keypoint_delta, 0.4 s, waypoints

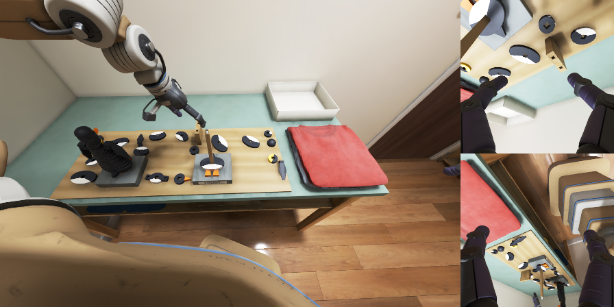R 400 257 94, -23 97 13, -50 0 -86, 126, tips 0 -74 146, 0 74 147. L -130 323 393, 21 92 32, -84 1 54, 83, tips 0 50 146, 0 -49 146. Base. Head 20 52. Camera 1297, 0 79 61, 100 0 0

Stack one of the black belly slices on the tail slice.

R502500500499500499499500499 L594505533430499452452500580t500500500i500500500 B500500500 E499500
